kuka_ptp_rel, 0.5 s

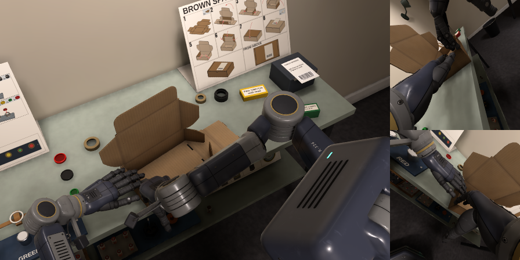R joints -6 93 -93 91 57 -89 94, 433 120 880, -2 0 -100, 100 7 -2, 96, tips 15 -13 123, 20 91 127, 5 109 124, -12 107 121, -28 105 102. L joints 46 48 -48 69 91 -87 -77, 536 191 809, 13 -34 -93, -15 92 -36, 28, tips 56 -104 74, 27 -143 97, 5 -150 105, -18 -143 99, -40 -123 85. Torso joints 467. Base. Camera -47 258 1758, 57 -31 -76, -50 -87 -2

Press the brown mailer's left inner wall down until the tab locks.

R: PTP_REL {A1 0.04, A2 0.25, A3 0.46, A4 -0.17, A5 0.36, A6 -0.25, A7 -0.43}
R: SET_index({index_x 12.5, index_y 14.3, index_z -1.1})
R: SET_middle({middle_x -16.6, middle_y -0.2, middle_z 1.9})
L: PTP_REL {A1 -0.21, A2 0.16, A3 0.03, A4 -0.43, A5 0.08, A6 0.05, A7 -0.12}
L: GRIP(13.0)
L: SET_index({index_x 0.0, index_y 0.9, index_z 0.4})
L: SET_middle({middle_x -0.2, middle_y -2.8, middle_z -2.0})
L: SET_ring({ring_x 0.2, ring_y -2.0, ring_z -0.8})
L: SET_little({little_x 0.8, little_y 0.9, little_z 1.1})
